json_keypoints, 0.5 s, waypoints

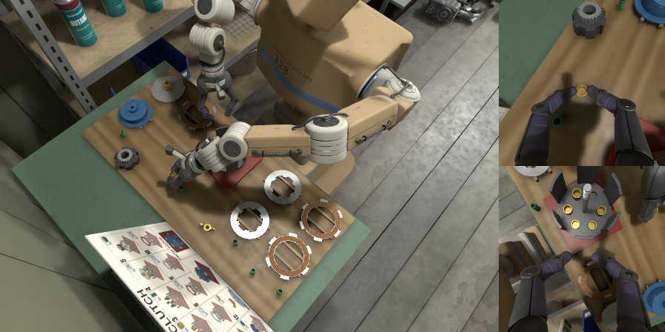R 379 -60 127, 12 23 -97, 88 -47 0, 30, tips 0 -24 146, 0 23 146. L 581 -47 39, 33 -51 -79, -85 -53 -1, 14, tips 0 15 146, 0 -15 146. Base. Camera 731 404 970, -32 -30 -90, -72 70 2
{"right": {"points": [364.8, -87.7, 243.5, 357.1, -48.6, 127.5, 401.5, -72.1, 127.5], "thumb": [0.0, -23.9, 145.7], "index": [0.0, 22.9, 146.1]}, "left": {"points": [541.3, 15.0, 133.9, 566.5, -55.8, 38.8, 595.2, -37.8, 39.0], "thumb": [0.0, 15.3, 145.8], "index": [0.0, -15.2, 146.3]}, "base": [0.0, 0.0, 0.000]}

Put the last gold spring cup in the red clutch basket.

{"right": {"points": [364.5, -87.6, 243.6, 356.8, -48.6, 127.7, 401.2, -72.1, 127.7], "thumb": [0.0, -24.0, 145.7], "index": [0.0, 23.0, 146.1]}, "left": {"points": [515.8, 40.4, 225.7, 545.4, -27.4, 130.7, 562.6, -17.2, 130.8], "thumb": [0.0, 8.6, 143.7], "index": [0.0, -4.7, 142.6]}, "base": [0.0, -0.1, 0.000]}
